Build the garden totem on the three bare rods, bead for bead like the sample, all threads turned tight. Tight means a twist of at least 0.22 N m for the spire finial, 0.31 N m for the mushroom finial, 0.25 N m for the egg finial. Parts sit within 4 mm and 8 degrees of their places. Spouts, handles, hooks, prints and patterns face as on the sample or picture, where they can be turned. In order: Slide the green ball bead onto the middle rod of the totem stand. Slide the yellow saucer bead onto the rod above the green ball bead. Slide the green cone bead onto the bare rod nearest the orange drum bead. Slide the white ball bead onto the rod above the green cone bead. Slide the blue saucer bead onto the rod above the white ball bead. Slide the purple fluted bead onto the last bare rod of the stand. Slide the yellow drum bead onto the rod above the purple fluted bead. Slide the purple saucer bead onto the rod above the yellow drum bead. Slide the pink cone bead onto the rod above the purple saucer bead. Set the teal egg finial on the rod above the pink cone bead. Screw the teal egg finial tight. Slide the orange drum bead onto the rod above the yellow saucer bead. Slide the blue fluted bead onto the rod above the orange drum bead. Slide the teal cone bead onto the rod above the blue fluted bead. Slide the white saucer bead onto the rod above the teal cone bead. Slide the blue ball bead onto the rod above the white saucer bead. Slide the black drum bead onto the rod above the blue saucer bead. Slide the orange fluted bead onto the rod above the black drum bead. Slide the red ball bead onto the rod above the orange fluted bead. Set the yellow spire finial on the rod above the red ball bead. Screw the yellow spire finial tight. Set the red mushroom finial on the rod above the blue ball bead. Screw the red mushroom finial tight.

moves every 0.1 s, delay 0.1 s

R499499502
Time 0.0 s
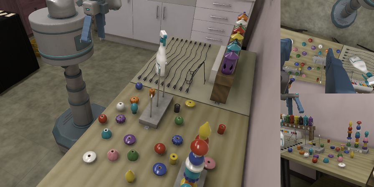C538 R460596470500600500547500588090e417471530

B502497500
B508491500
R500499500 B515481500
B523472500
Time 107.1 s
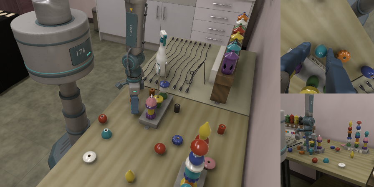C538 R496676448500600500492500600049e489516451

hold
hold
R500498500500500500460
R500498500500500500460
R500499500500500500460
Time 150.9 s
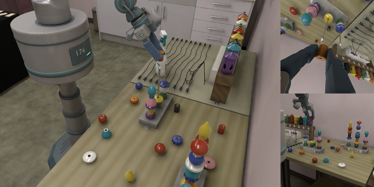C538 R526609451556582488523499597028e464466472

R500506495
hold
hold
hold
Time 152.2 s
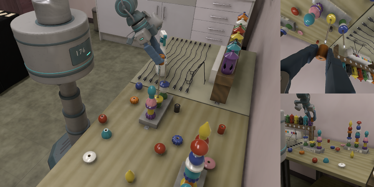C538 R527612449556582487523500597028e465468469

R498512501
R499514501
R498521501
R499528500
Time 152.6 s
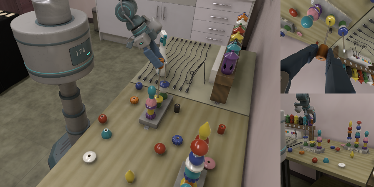C538 R526617449556582487523500597028e469472467

R499537500
R499544500
R498547501
R498546500
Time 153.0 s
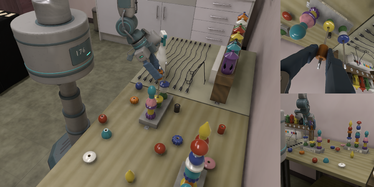C538 R526633449556582487523500597028e480486462

R498543501
R498537501
R499527500
R499517500499500500510
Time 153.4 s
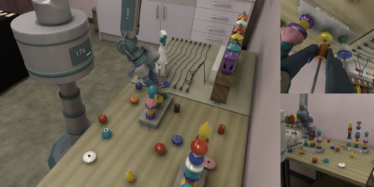C538 R526653449556582487523500597028e489505458

R499507501500500500508
R499501501
hold
hold
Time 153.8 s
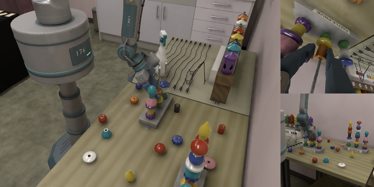C538 R526658449556582487523500597036e491510457

hold
R493493503
R486487505
R480482506
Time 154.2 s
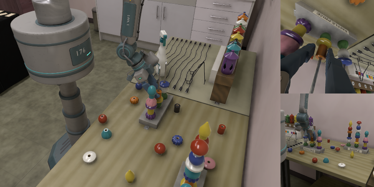C538 R524656450556582487523500597036e490509457

R477479506500501500500
R479481505504504501500
R482484505508507502500
R482485505511509502500
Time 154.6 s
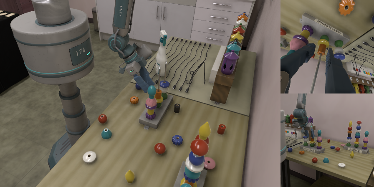C538 R516648452555583488527496596036e487502457

R481483505512510503500
R480481503512512503500
R482479502512513503500
R484478499511513502500
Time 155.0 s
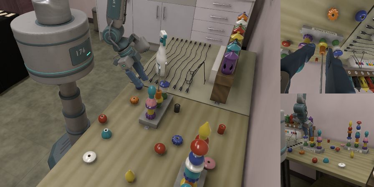C538 R508641454550586494543481588036e480492455

R487476495510513502500
R493474489509514502500
R499473483509515501500
R508474476507516501500
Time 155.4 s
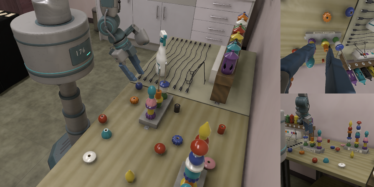C538 R504631451547588497561471574036e471480455

R516476471505516501500
R522477467503515502500
R525478464500513503500
R527481462497511504500
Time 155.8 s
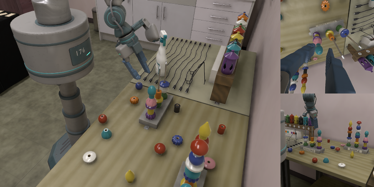C538 R511620437544590492576468556036e462472456

R527485465495508505500
R521491475495505504500
R513496486497502502500
R508499491498501501500
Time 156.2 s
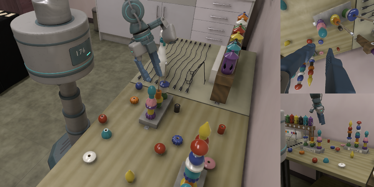C538 R521616424537591483584476549036e462471458

R507500491497501502500
R508500490497500502500
R508500491498500502500
R507500493498500502500
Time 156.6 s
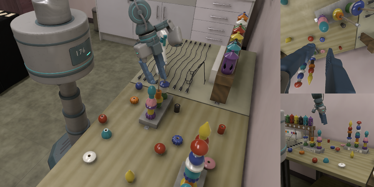C538 R525616419534592480585480549036e464473457

R510503492498501503522
R518514485496502506500
R525527481495504509500
R526536483494507510500
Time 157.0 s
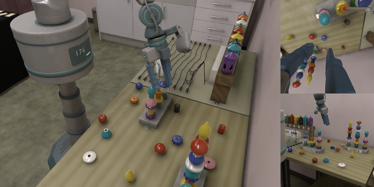C538 R531621414526593475587488548050e469478456

R522540489494510509500
R517541494493513507500
R514541497492514505500
R513539498491515502500
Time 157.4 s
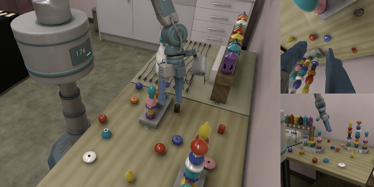C538 R540638409509593464594503533058e484497456

R512536497490515499500
R511534495490514497500
R510533495490513496500
R508529494491512495500
